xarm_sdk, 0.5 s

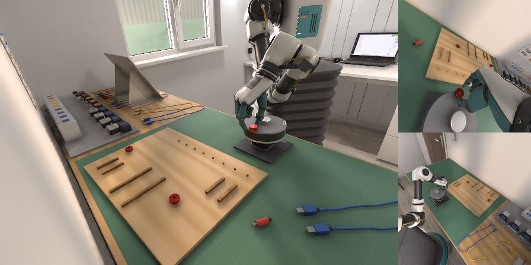R 436 -301 105, -1 0 -100, 36 -93 -1, 15, tips 14 25 124, 16 67 125, 7 43 73, -10 40 65, -21 39 59. Base. Camera 975 -434 387, -88 -3 -48, 1 100 -9
arm.set_servo_cartesian([436.2, -300.8, 105.0, -179.7, 0.3, 21.2])
arm.set_gripper_position(132)
arm.move_thumb(14.4, 25.3, 124.4)
arm.move_index(15.7, 67.4, 124.6)
arm.move_middle(6.6, 43.1, 73.3)
arm.move_ring(-10.0, 40.4, 65.2)
arm.move_little(-21.4, 39.4, 59.3)
base.move(0.0, 0.0, 0.0)

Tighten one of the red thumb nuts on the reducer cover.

arm.set_servo_cartesian([436.3, -302.8, 105.2, -180.1, -0.3, 66.0])
arm.set_gripper_position(162)
arm.move_thumb(14.8, 23.3, 124.8)
arm.move_index(14.5, 69.7, 125.1)
arm.move_middle(6.6, 43.1, 74.3)
arm.move_ring(-10.0, 40.4, 66.2)
arm.move_little(-20.4, 39.4, 59.3)
